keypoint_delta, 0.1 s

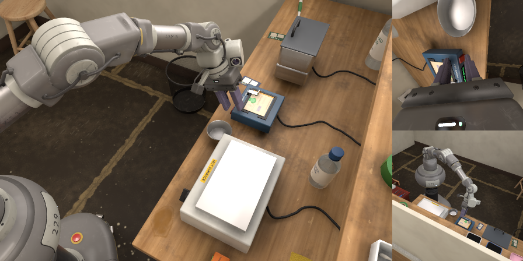R 99 666 573, 39 90 -21, -79 44 42, 34. Camera 715, -1 81 59, 100 1 0

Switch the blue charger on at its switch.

R486468507531483484468518518
